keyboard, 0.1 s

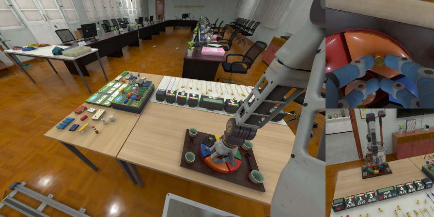R 297 590 255, 0 100 0, -100 0 8, 12, tips 18 -14 147, 18 14 147, -18 7 144, -18 -8 144. Base. Head 15 42. Camera 674, 0 67 74, 100 0 0

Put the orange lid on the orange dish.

> z2 thumb 0 -1 0 index 0 1 0 middle 0 2 0 ring 0 -2 0
